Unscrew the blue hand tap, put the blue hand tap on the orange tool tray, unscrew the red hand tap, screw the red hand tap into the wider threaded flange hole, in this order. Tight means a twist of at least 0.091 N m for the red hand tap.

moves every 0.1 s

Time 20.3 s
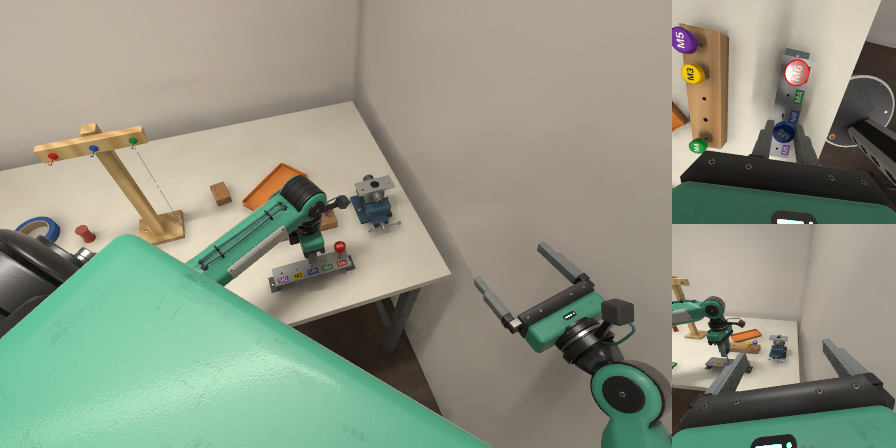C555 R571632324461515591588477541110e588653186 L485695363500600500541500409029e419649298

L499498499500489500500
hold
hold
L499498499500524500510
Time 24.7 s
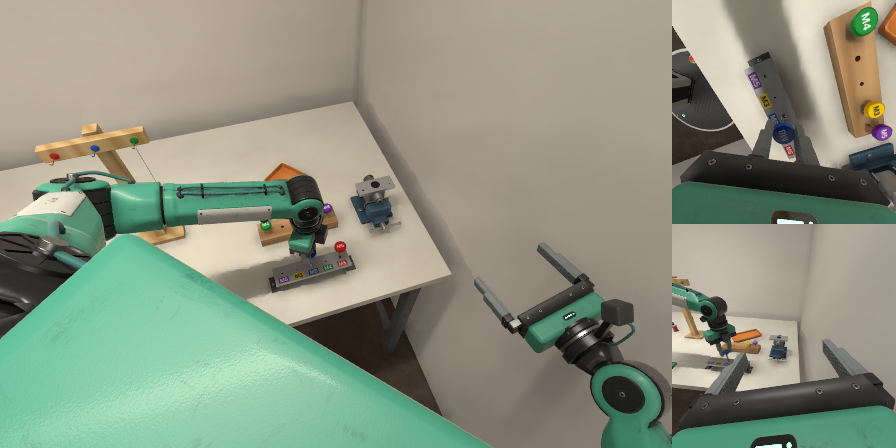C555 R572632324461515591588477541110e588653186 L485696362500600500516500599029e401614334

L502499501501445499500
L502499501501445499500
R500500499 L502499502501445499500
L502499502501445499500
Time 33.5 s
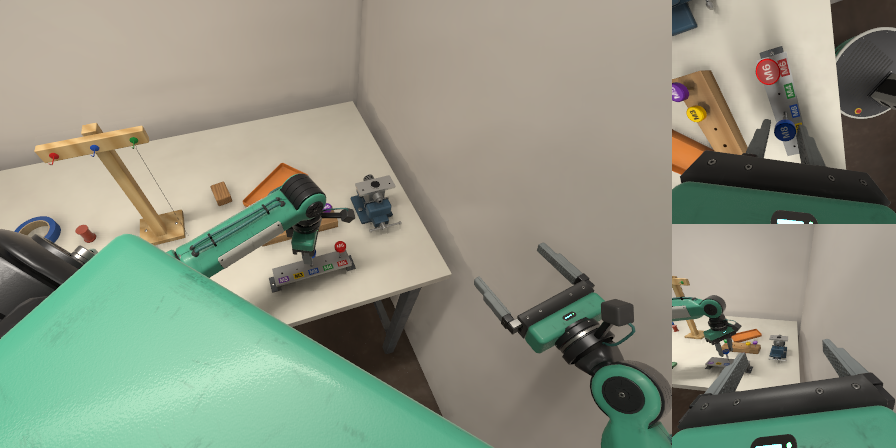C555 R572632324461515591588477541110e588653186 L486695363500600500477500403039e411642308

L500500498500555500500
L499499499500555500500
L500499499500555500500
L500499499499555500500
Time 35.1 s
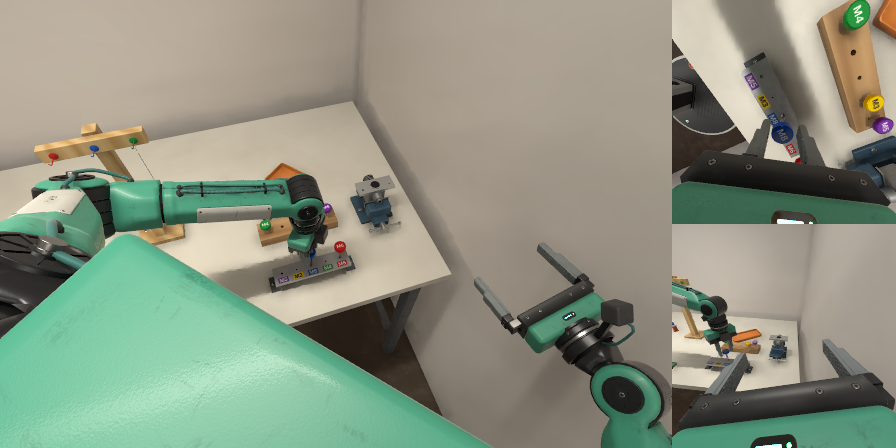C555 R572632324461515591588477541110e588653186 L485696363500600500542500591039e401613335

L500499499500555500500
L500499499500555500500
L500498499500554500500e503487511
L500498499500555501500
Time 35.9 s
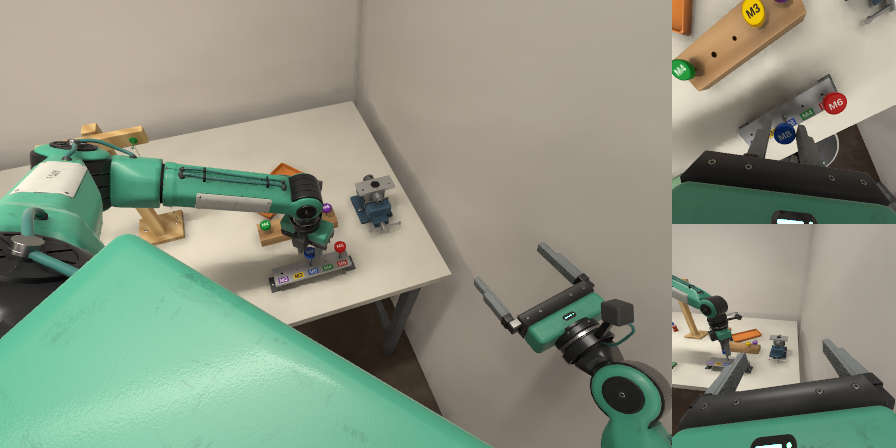C555 R572632324461515591588477541110e588653186 L485695363500600500591500460036e402604342

L500499499500506500488
L501498499500478500500
L499498500500456500500
L499498500500446500500
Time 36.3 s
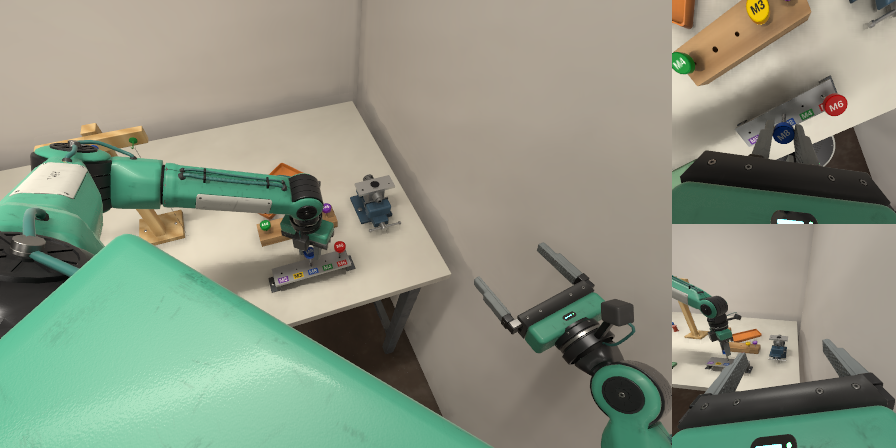C555 R571632324461515591588477541110e588653186 L485695362500600500597500474029e401605341

L499498500501444500500
L500498500501445500500
L500499500500445500500
L500499500500445499500
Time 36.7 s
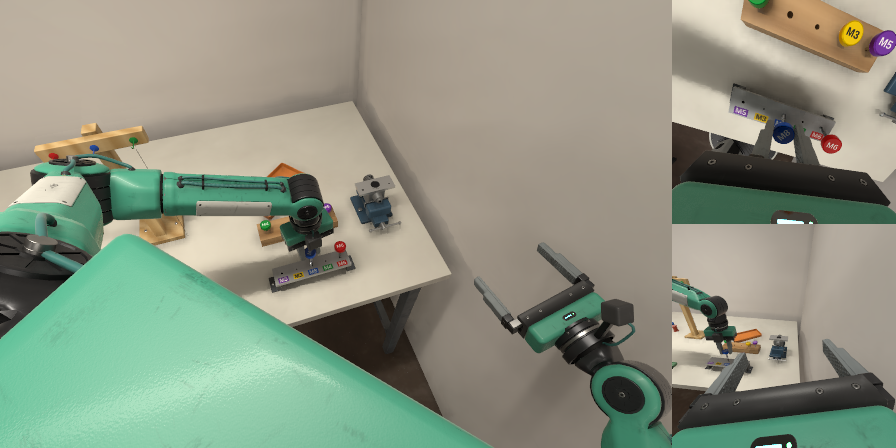C555 R571632324461515591588477541110e588653186 L485695363500600500583500555029e401609338

L501499500501446499500
L501499500501446500500
L501499500501445500500
L501499500500444499500e501510492
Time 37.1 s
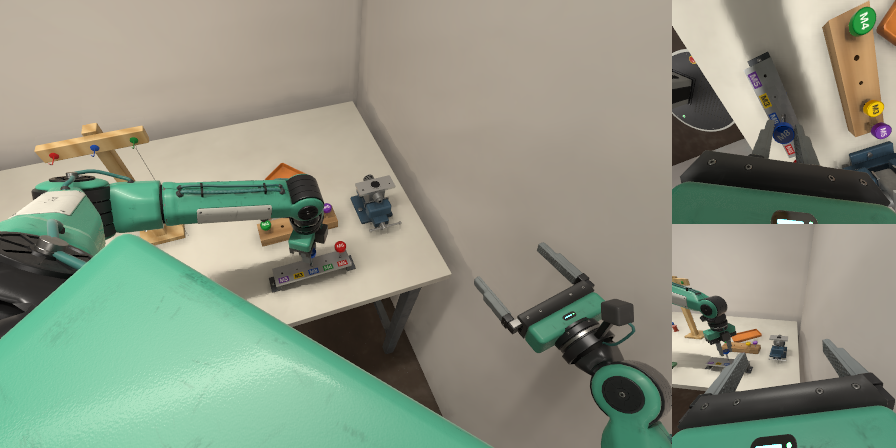C555 R572632324461515591588477541110e588653186 L485695362500600500527500596029e401614334

L502499501501445499500
L502499501501446499500
L501499502501445499500
L501499502501445500500
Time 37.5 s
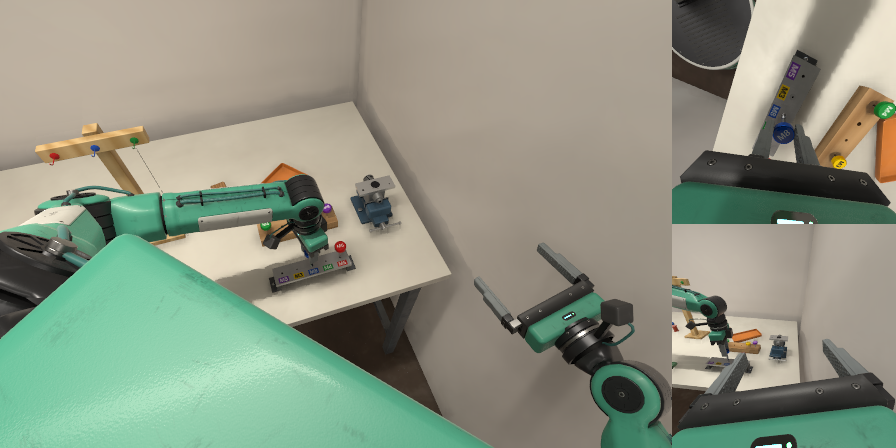C555 R572632324461515591588477541110e588653186 L485696362500600500446500584029e401620329

L501499502501446500500
L501499502501445499500
L501499503501445499500
L500499502501446499500
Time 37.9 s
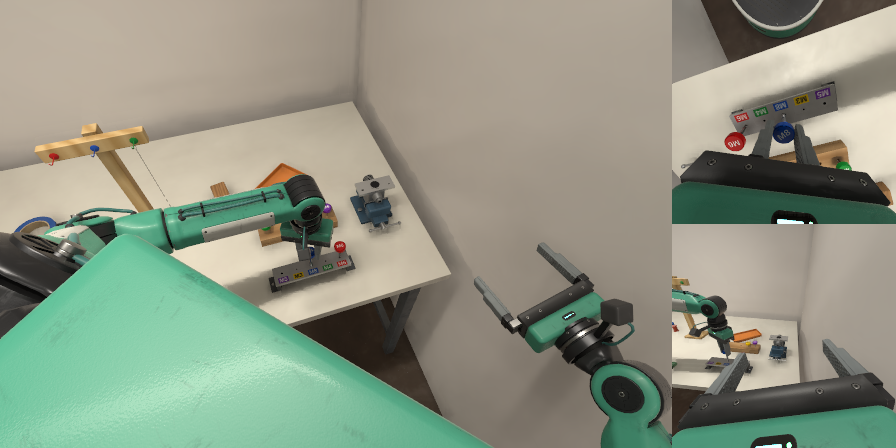C555 R572632324461515591588477541110e588653186 L485695362500600499400500506029e402627323

L500499502501446500500
L500499502501445500500e508518484
L499499501501445500500
L499499501501445500500
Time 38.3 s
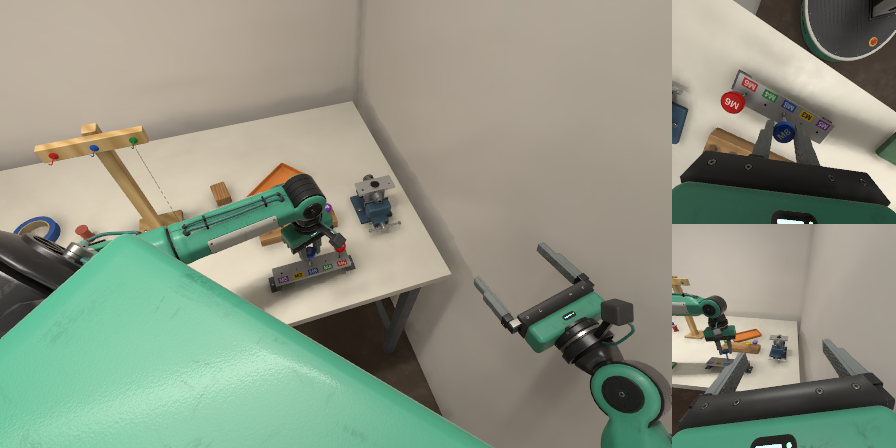C555 R571632324461515591588477541110e588653186 L485695362500600500428500431029e406635316

L499499501501445500500
L499498500501446500500
L499498500501445500500e518519477
L500497500501445500500
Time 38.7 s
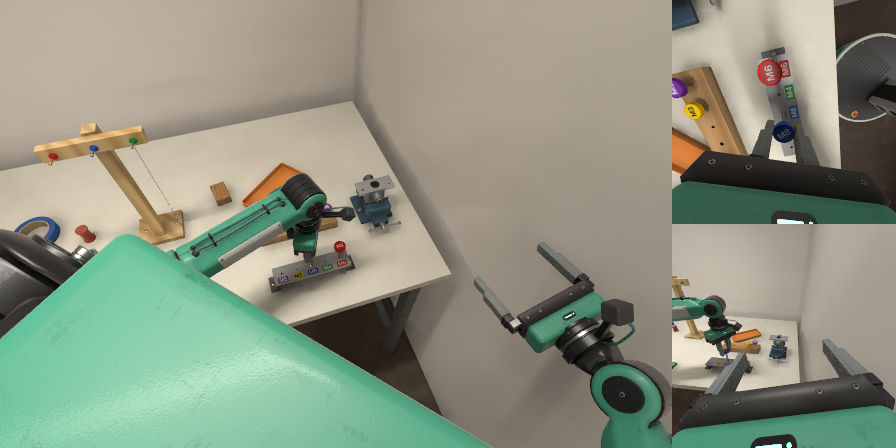C555 R571632324461515591588477541110e588653186 L485695363500600500492500400029e413644305

L499497499500449500500
L499497499500468499500
L499497499500489500500
hold
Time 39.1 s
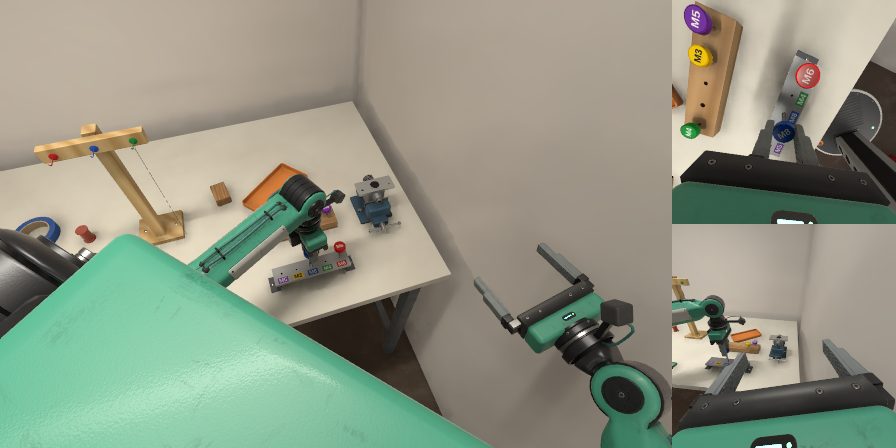C555 R571632324461515591588477541110e588653186 L485695363500600500550500413029e419649298

hold
L500498499501524500510e487490515
L499498500501547500500
L499499500500555500500
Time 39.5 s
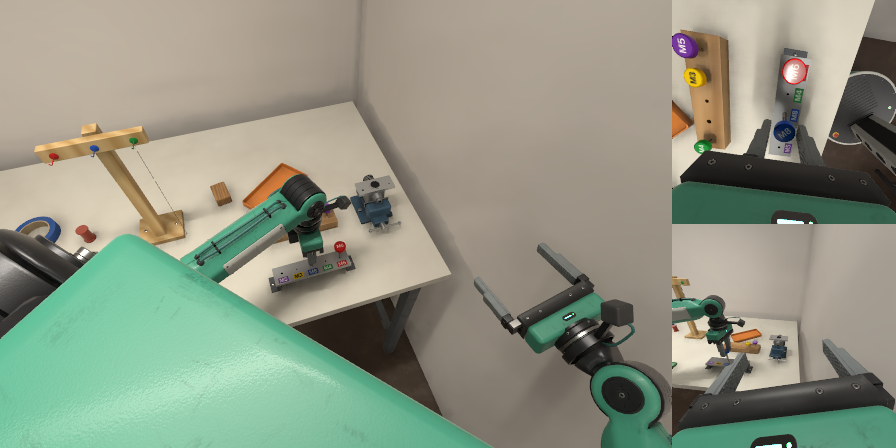C555 R571632324461515591588477541110e588653186 L485695363500600501519501402039e414645303

L500500499499556500500
L501500499500555500500e483478526
L500500499500554500500
L499500499500555500500
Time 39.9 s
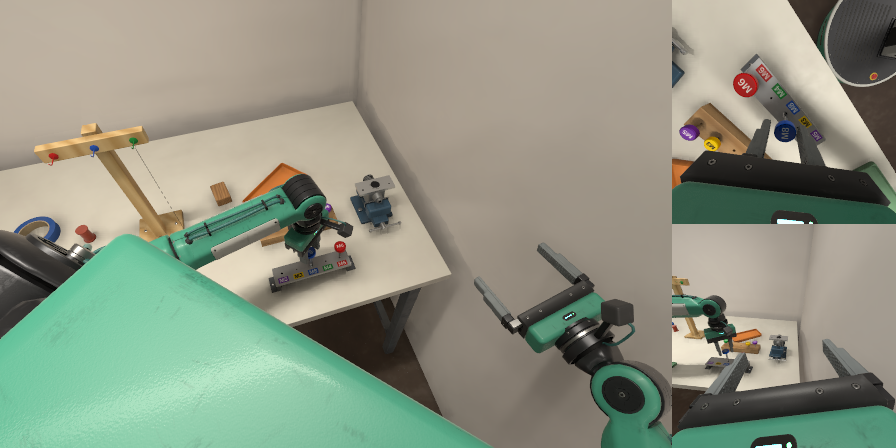C555 R572632324461515591588477541110e588653186 L485695363500600501448501415039e407636314

L500499499500555500500
L500498499500554500500
L500498499499555500500
L500499499499554500500
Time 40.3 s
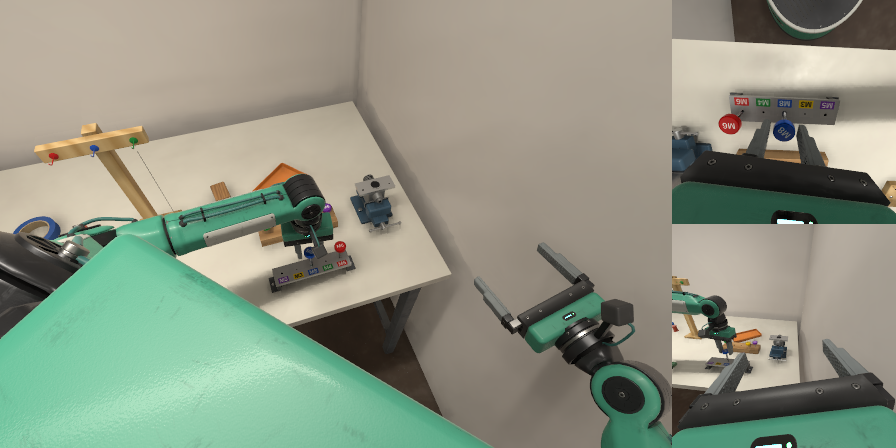C555 R572632324461515591588477541110e588653186 L486695363500600500400500492039e403628322

L500499499500554500500e496481518
L500499499500555500500
L500498499500555500500
L500498499500555500500
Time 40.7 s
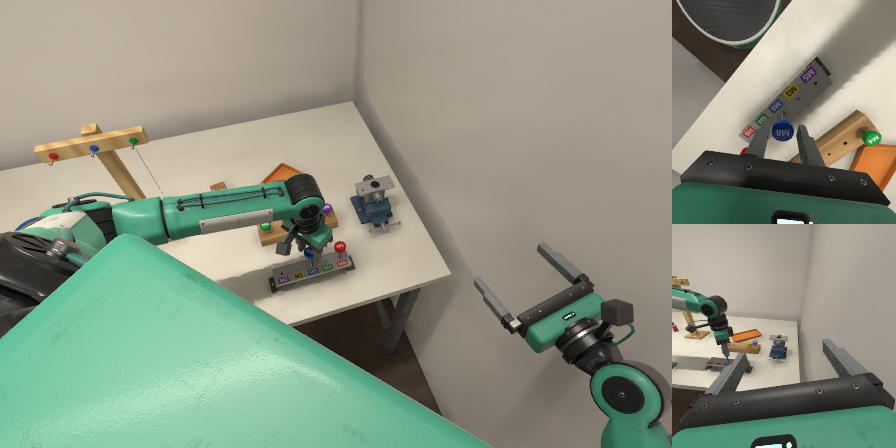C555 R572632324461515591588477541110e588653186 L485695363500600500427500568039e401620328

L500498499500555500500
L500499499500555500500
L500499499500555501500
L500499499501555501500
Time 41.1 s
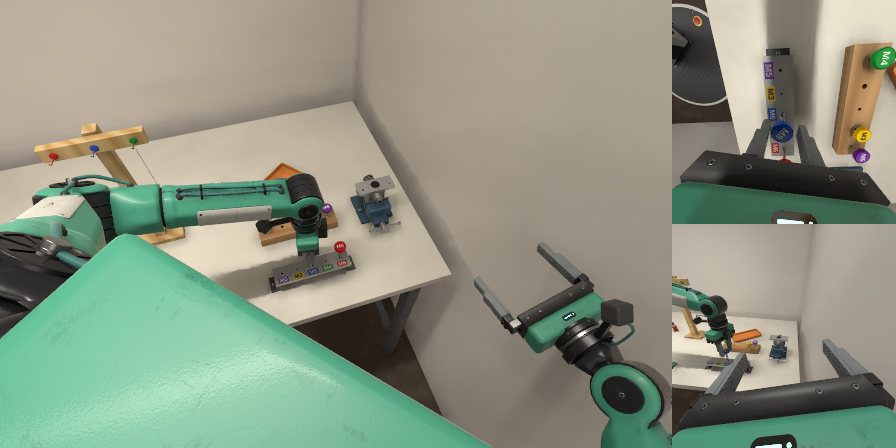C555 R572632324461515591588477541110e588653186 L485695363500600500501500600039e401615333

L500499499500555500500
L500499499500554500500
L500498500500555500500
L500498499500555500500
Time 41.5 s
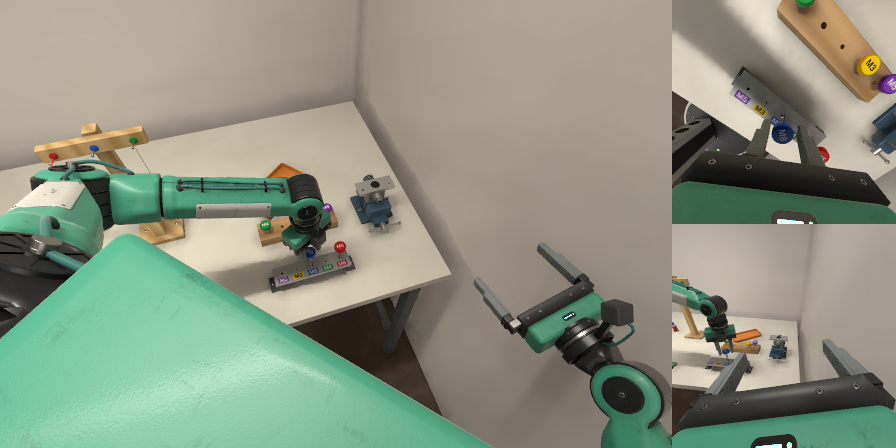C555 R572632324461515591588477541110e588653186 L485695363500600500575500566039e401610337

L501499499500555500500
L501499499500555500500e504488510
L500499499500555500500
L499499499501555501500
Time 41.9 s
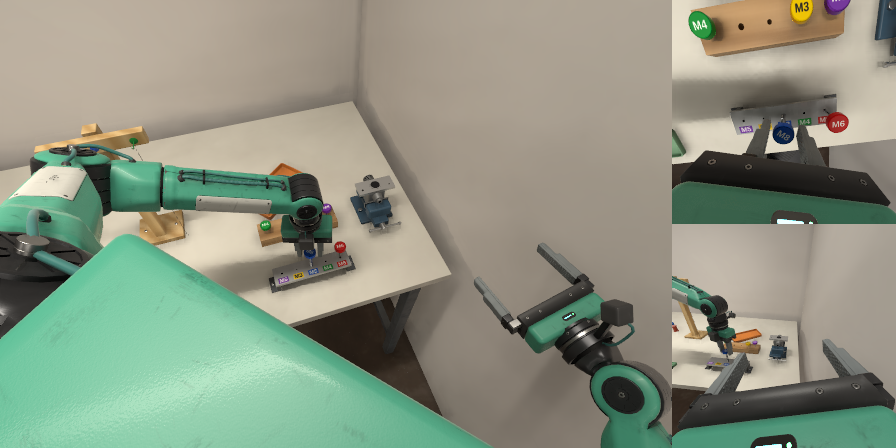C555 R572632324461515591588477541110e588653186 L485695363500600500599500489039e401605341

L500499499501552501496
L500498499500532500500
L500499499500505500488
L500499499500477500500
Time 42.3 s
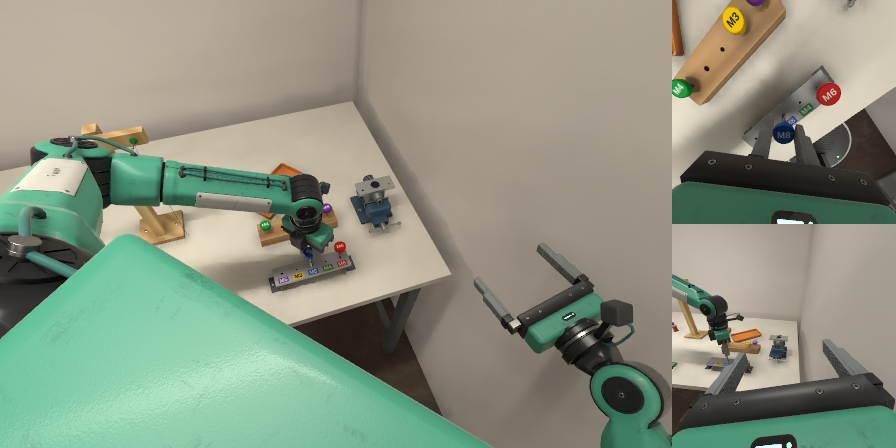C555 R571632324461515591588477541110e588653186 L486695362500600500584500445029e402603342

L499499500500456500500
L499499500500446499500
L499499499500444499500
L500499499500445500500
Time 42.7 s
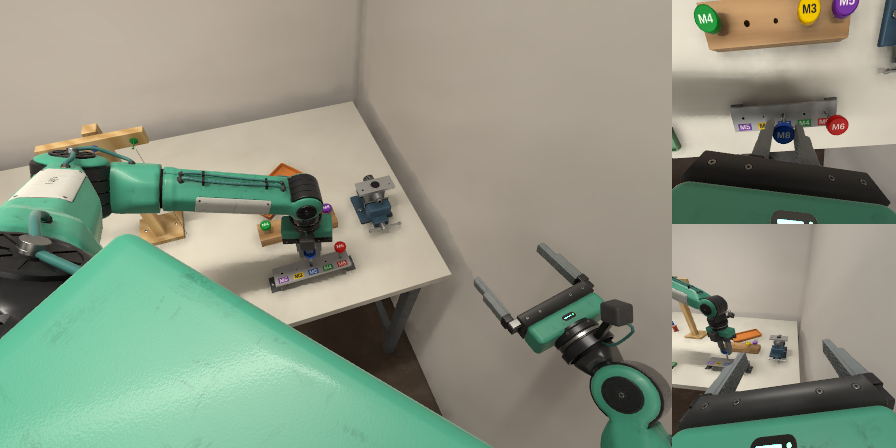C555 R571632324461515591588477541110e588653186 L485695363500600500599500516029e401607339

L500499499500445500500
L500499499500445500500
L501499499500445500500
L501499500501445499500
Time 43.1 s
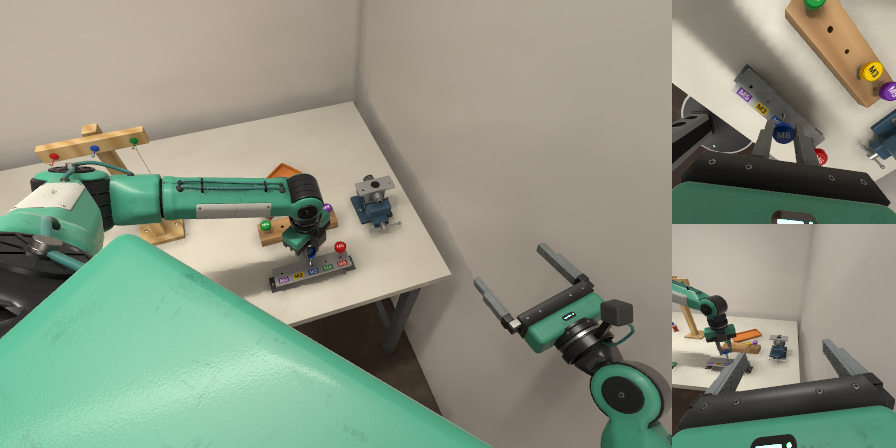C555 R572632324461515591588477541110e588653186 L485695363500600500563500578029e401612336

L501499500501445499500e501510494
L502499500500446499500
L502499501501446499500
L502499501501445499500
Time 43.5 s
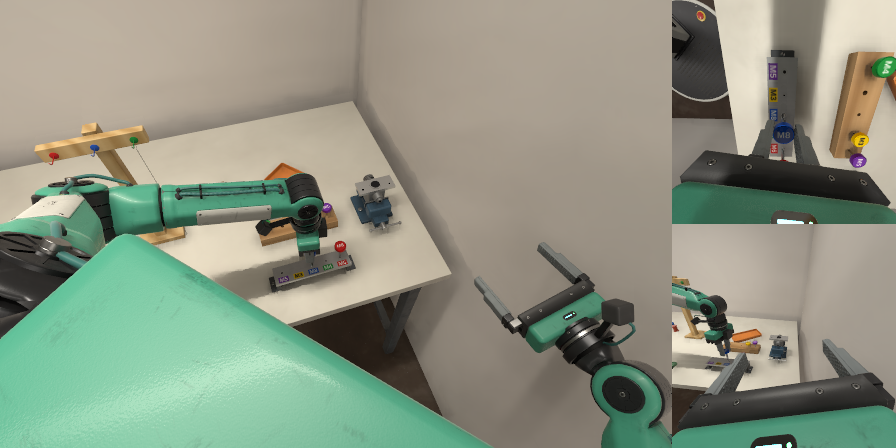C555 R572632324461515591588477541110e588653186 L485695362500600500474500597029e400616332

L502499502501446499500
L502499502501445499500
L501499502501445499500
L501499503501445499500
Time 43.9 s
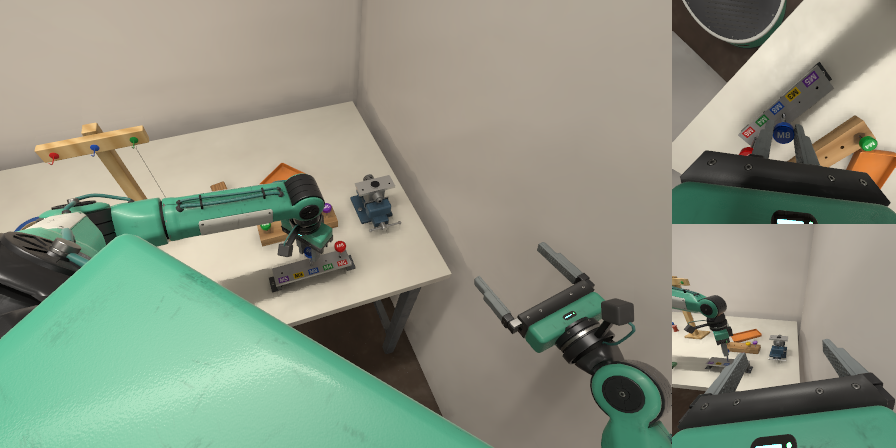C555 R572632324461515591588477541110e588654187 L485695362500600500412500547029e401622327

L501500503501445500500
L500500503501445500500
L500500503501445499500
L500500503501444499500
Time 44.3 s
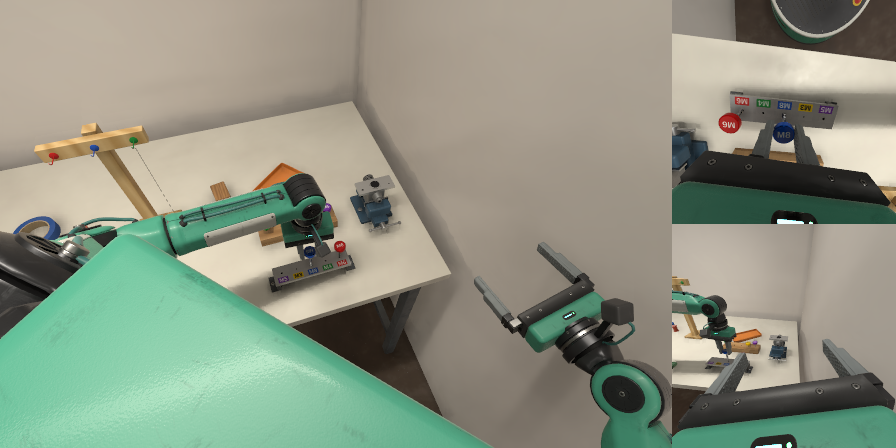C555 R572632324461515591588477541110e588654187 L485695362500600499406500465029e403630320

L499500502501446500500e509517483
L499499502501445500500
L499499501501446500500
L499498501501445500500
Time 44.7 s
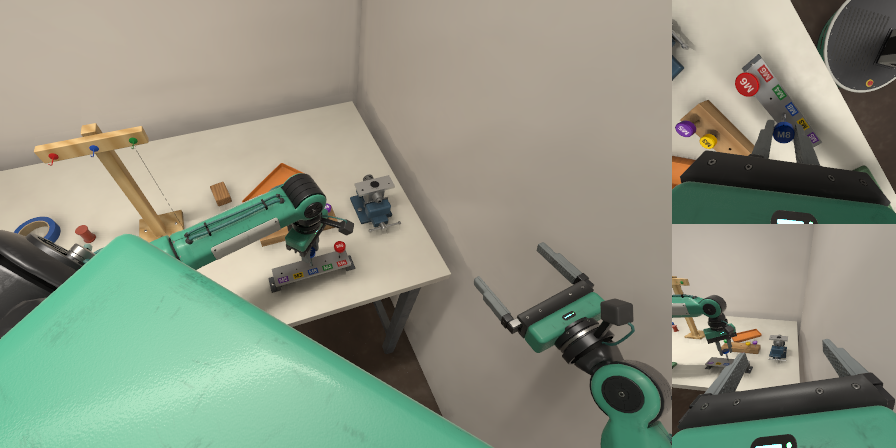C555 R571632324461515591588477541110e588653186 L486695362500600500462500407029e408639311

L499498500501446500500e517520478
L499498500501445500500
L499497499500449500500
L499497499500468500500e520515481
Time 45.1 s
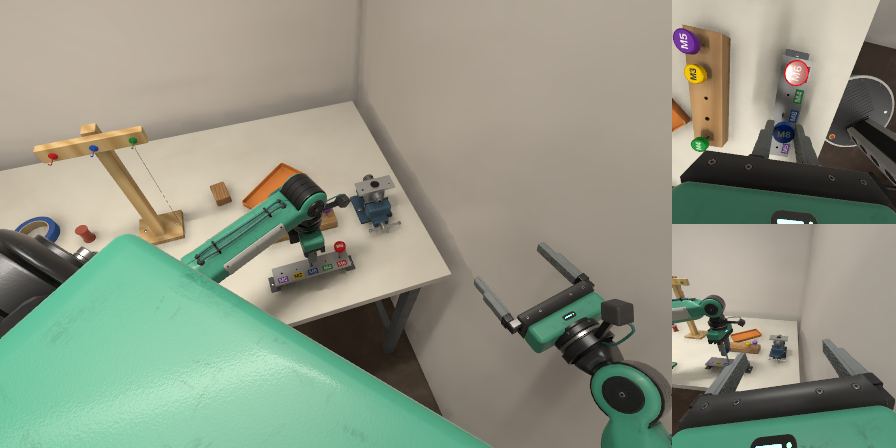C555 R571632324461515591588477541110e588653186 L485694363500600500541500409029e417647301

hold
hold
L499498499500524500510
L499498499500547500500
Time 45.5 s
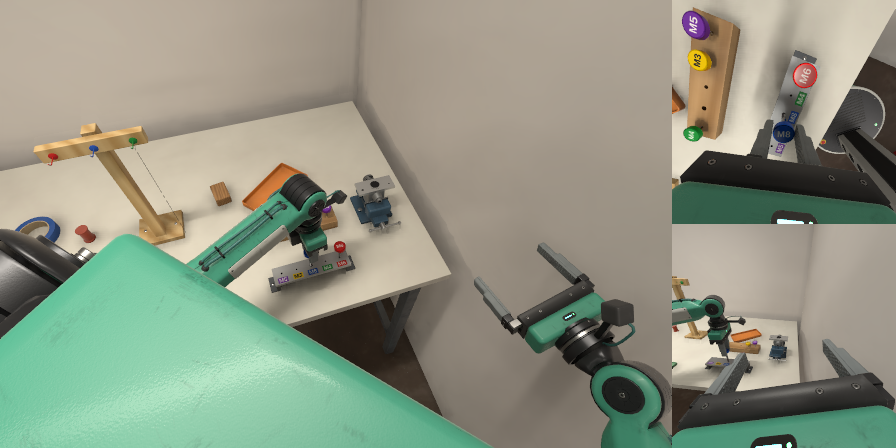C555 R571632324461515591588477541110e588653186 L485694363500600500538500407039e417648300

L499499499500555500500e477479527
L500501500500555500500
L500501500500555500500
L500500499500555500500
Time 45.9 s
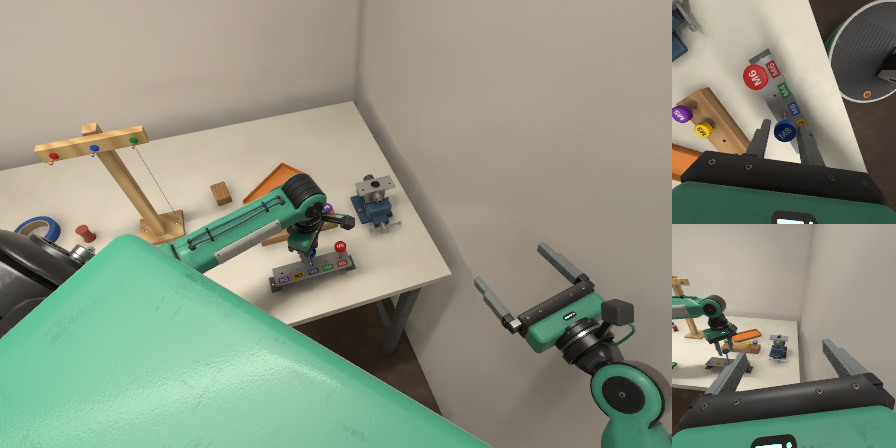C555 R572632324461515591588477541110e588653186 L485695363500600501456501410039e409639311

L500499498499554500500e487478524
L500498499499554500500
L500499500500554500500
L500499499500555500500
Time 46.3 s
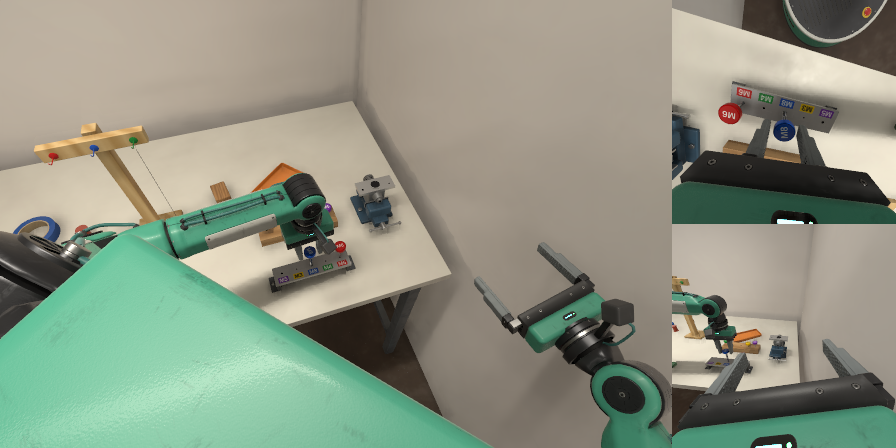C555 R572632324461515591588477541110e588653186 L485695363500600501404500471039e403630320

L500499498500555500500
L500498499500554500500
L500498500499554500500
L500499499499554500500
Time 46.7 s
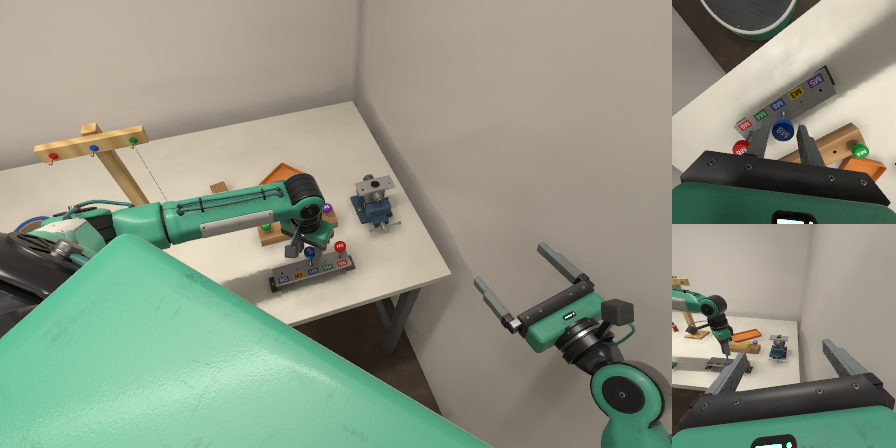C555 R572632324461515591588477541110e588653186 L485695363500600500414500552039e401623327

L500499499500555500500
L501499499500555500500e500484514
L500498499500554500500
L500498499500555500500
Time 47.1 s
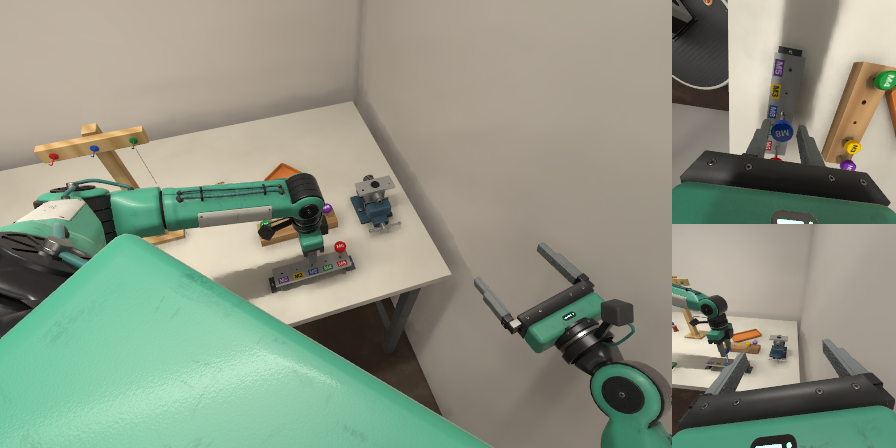C555 R572632324461515591588477541110e588653186 L486695363500600500481500598039e400616332

L500499499501555500500
L500499499500554500500
L500499499500555501500
L500499499500555501500
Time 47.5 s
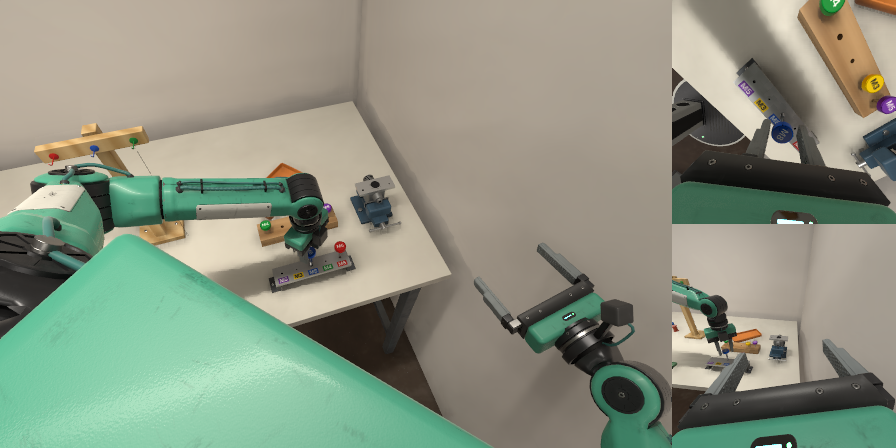C555 R572632324461515591588477541110e588653186 L485695363500600500551500586039e401611336

L500498499500555500500
L500498499500554500500
L500499499500555500500
L501499499500555500500
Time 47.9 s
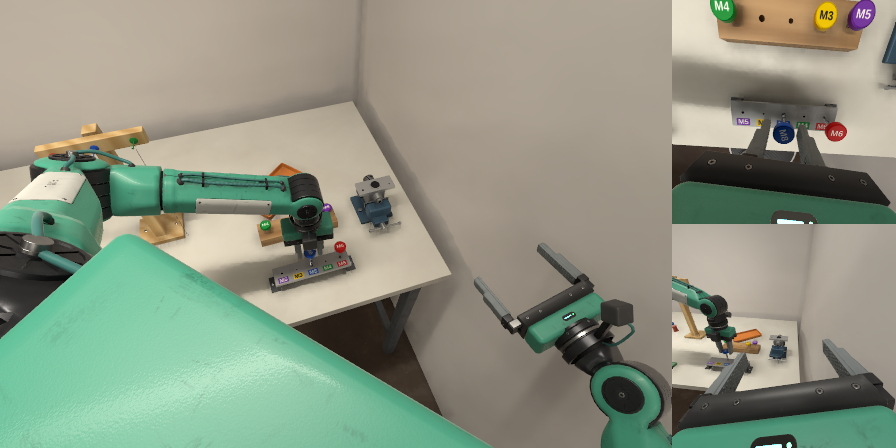C555 R572632324461515591588477541110e588653186 L485695363500600500600500510039e401607339

L500499499500555500500
L500499499500552500500e503489509
L500499499500531500500
L500498499500510500500
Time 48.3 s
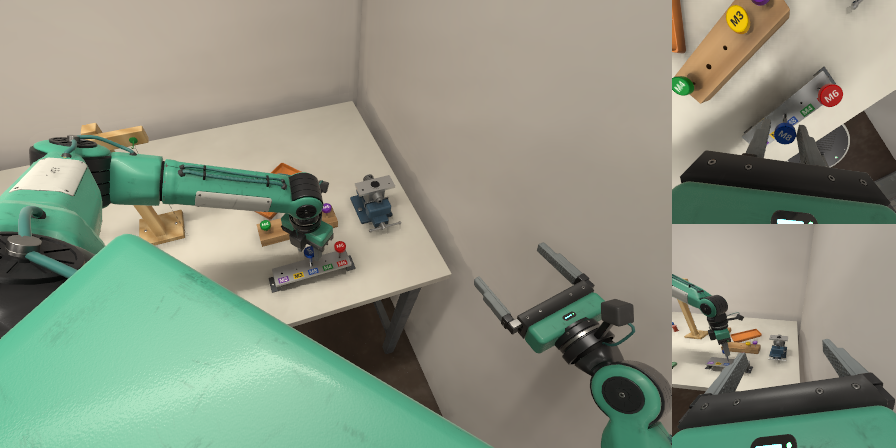C555 R571632324461515591588477541110e588653186 L485695363500600500584500446039e402603343

hold
L500499499500500500461
hold
hold
hold
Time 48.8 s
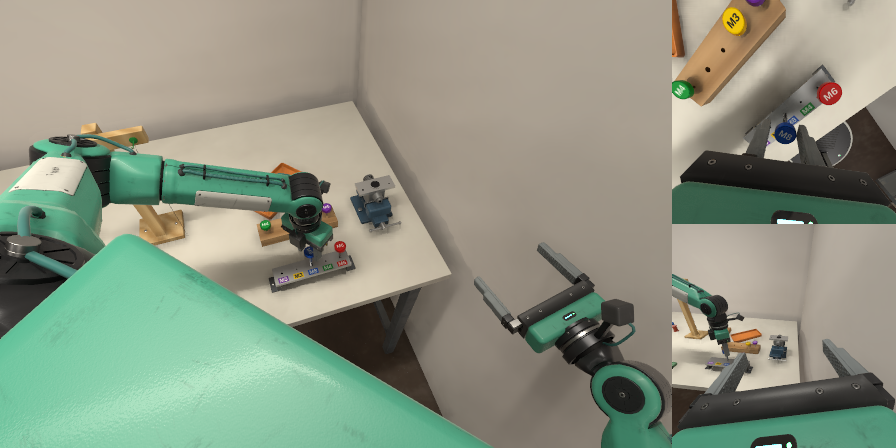C555 R572632324461515591588477541110e588653186 L485695363500600500582500443039e402603343

hold
hold
hold
hold
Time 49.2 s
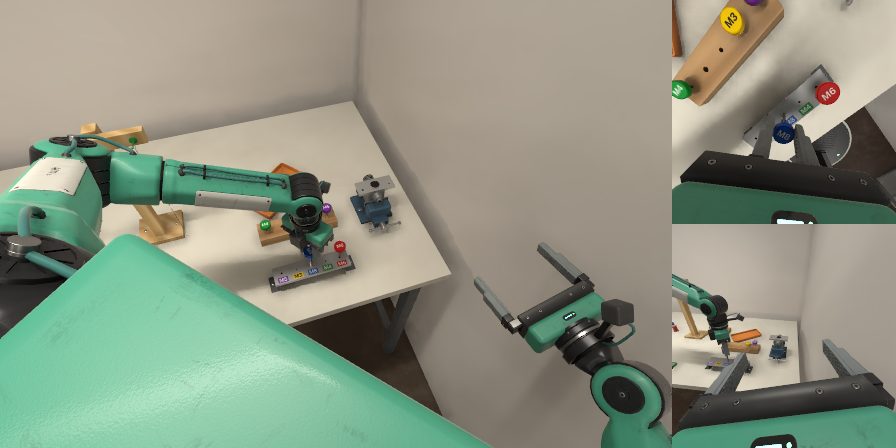C555 R571632324461515591588477541110e588653186 L486695362501600499582499443029e402603343

L499499500501497500500
L499498500501480500500
L499498500501463500500
L499497500501455500500
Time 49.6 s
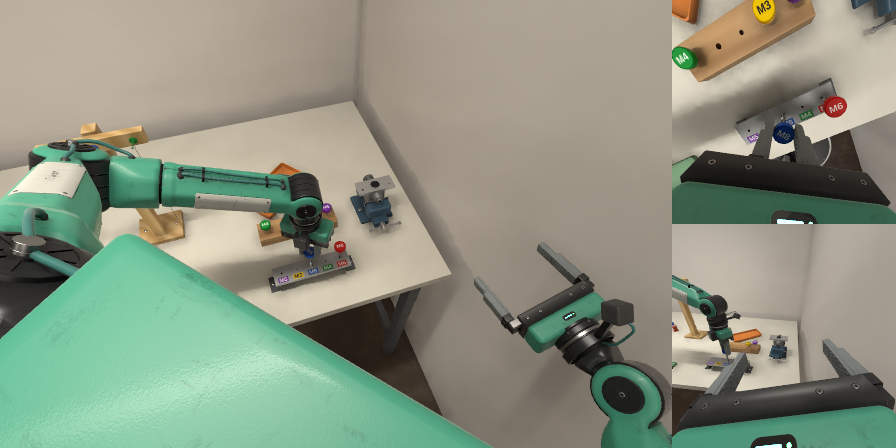C555 R571632324461515591588477541110e588653186 L486695362501600500597499477029e401604341

L499497500500455500500
L499496499500454500500
L500496499500454500500
L500496499500454500500
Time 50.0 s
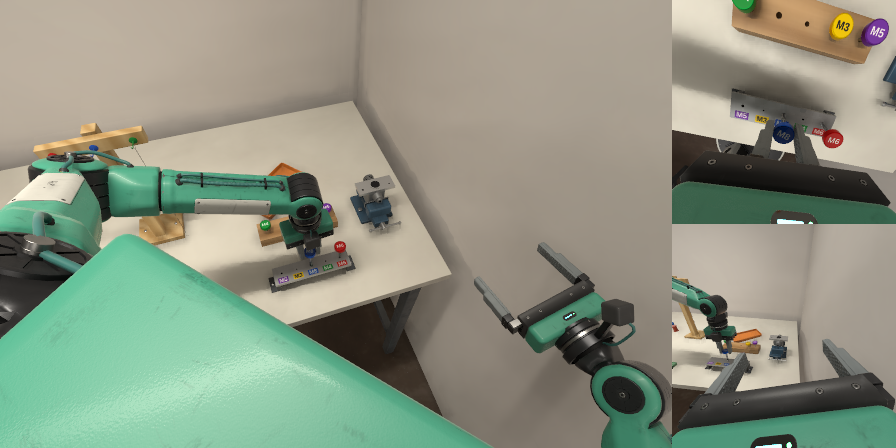C555 R571632324461515591588477541110e588653186 L485695362500600500593500536029e401607338

L500496499500454500500
L501496500500454500500
L501496499500457500500
L500499498500474500500
